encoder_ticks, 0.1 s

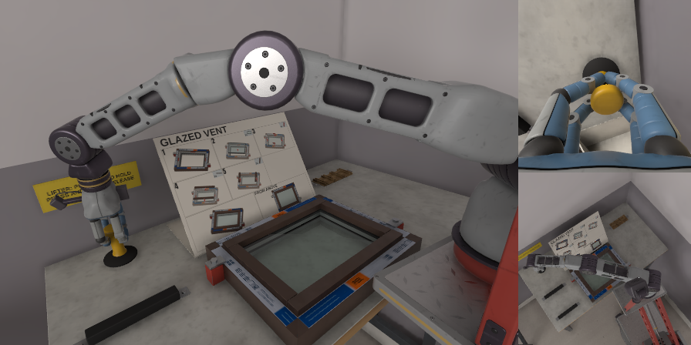R joints -53 66 46 -9 63 63, 766 611 58, 17 -2 -99, 98 -10 17, 0, tips 19 -6 144, 18 7 148, -18 8 146, -18 -6 145. Torso joints 445. Base. Camera 101 550 429, 83 -41 -37, -46 -89 -6
1441,2799,2572,1940,2767,2768,0,19,-6,144,18,7,148,-18,8,146,-18,-6,145,445,0,0,2048

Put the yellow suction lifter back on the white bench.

1441,2799,2573,1940,2767,2768,0,19,-6,143,18,7,147,-18,8,145,-18,-6,144,445,0,0,2048
